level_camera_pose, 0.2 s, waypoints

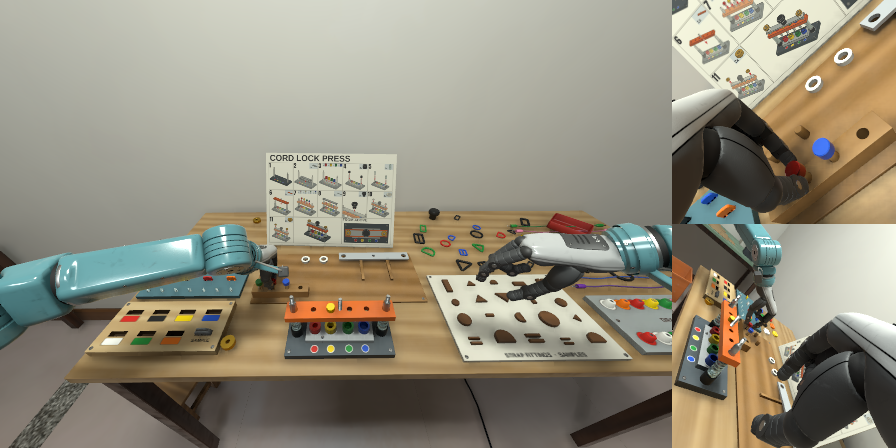R 270 296 243, -35 93 14, -85 -38 37, 26, tips 15 19 124, 15 75 125, 6 44 74. L -161 441 375, 1 100 -1, 1 -1 -100, 4, tips 15 -33 124, 16 -60 126, 7 -44 69. Base. Head 0 35. Camera 498, 0 58 81, 100 0 0
R567574311465593514415462537026t500500500i500500500m500500500 L460610344501600499501499400004t500500500i500500500m500500500 B500500500 E500500

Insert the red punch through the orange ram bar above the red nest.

Rt500499500m500500499 L460610344501600499501499400000t501490497i501510497m500500497 E500501
